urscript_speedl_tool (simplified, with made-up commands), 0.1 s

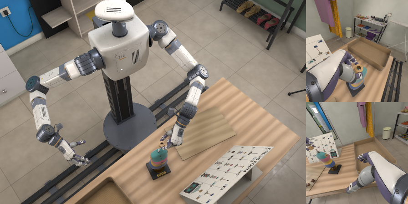R -354 1388 582, 73 64 24, 31 0 -95, 96, tips 15 -12 123, 21 106 124, 4 106 125, -13 107 122, -28 104 102. L 48 1352 610, -66 75 -8, -12 0 99, 13, tips 15 -27 124, 15 -66 125, 6 -45 63, -10 -42 56, -22 -42 50. Base. Camera 1673, 0 84 54, 100 0 0

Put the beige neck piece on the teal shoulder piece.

right: speedl(in_tool([0.000, 0.000, 0.000, 0.00, 0.00, 0.00]), a=5)
right: rq_move(0)
right: set_thumb([0.000, 0.000, 0.000])
right: set_index([0.000, 0.000, 0.000])
right: set_middle([0.000, 0.000, 0.000])
right: set_ring([0.000, 0.000, 0.000])
right: set_little([0.000, 0.000, 0.000])
left: speedl(in_tool([0.008, -0.040, 0.049, 0.00, 0.00, 0.00]), a=5)
left: rq_move(255)
left: set_thumb([0.000, 0.000, 0.000])
left: set_index([0.000, 0.000, 0.000])
left: set_middle([0.000, 0.000, 0.000])
left: set_ring([0.000, 0.000, 0.000])
left: set_little([0.000, 0.000, 0.000])
set_base([0.000, 0.000, 0.00])
